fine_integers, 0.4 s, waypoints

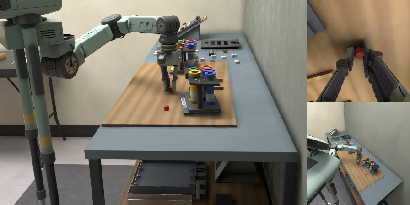R 615 -180 35, 0 0 -100, -60 80 0, 16. Base. Camera -180 -1604 502, 43 85 -31, 89 -46 -5
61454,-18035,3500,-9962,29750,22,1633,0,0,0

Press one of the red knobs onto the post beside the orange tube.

64125,-23680,15129,-9960,29742,-16,17,16,15,0
